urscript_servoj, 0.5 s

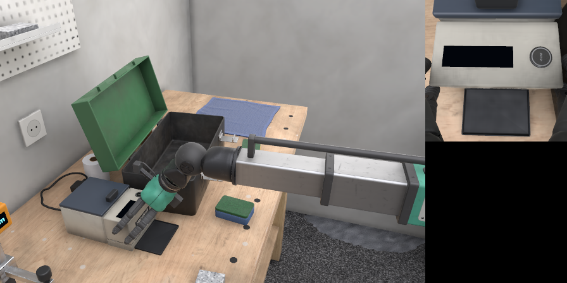R joints -93 121 156 -1 -51 92, 0 910 66, -2 63 -78, 100 4 0, 126, tips 18 -81 143, 18 81 143, -18 81 143, -18 -81 143. Torso joints 808. Camera -626 476 691, 82 30 -49, 34 -94 -1
servoj([-1.6295, 0.121, 0.156, -0.0184, -0.8920, 1.5998])
rq_move(0)
set_thumb([0.018, -0.081, 0.143])
set_index([0.018, 0.081, 0.143])
set_middle([-0.018, 0.081, 0.143])
set_ring([-0.018, -0.081, 0.143])
set_torso([0.808])

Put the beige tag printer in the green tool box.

servoj([-1.6297, 0.134, 0.169, -0.0190, -0.8923, 1.5994])
set_thumb([0.018, -0.074, 0.147])
set_index([0.018, 0.074, 0.146])
set_ring([-0.018, -0.080, 0.143])
